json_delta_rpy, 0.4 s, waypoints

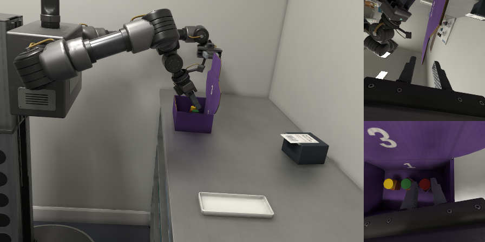R 604 51 98, 56 11 -82, 19 -98 0, 27. L 679 235 263, -4 -100 0, 100 -4 -2, 36. Base. Camera 356 -1336 543, 13 93 -35, 99 -10 11

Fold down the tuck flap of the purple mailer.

{"right": {"position": {"x": -41.5, "y": -44.7, "z": 17.4}, "rotation": {"roll": 0.1, "pitch": -0.1, "yaw": -10.6}, "grip": 0.00}, "left": {"position": {"x": -1.8, "y": -30.0, "z": 0.3}, "grip": 0.18}}
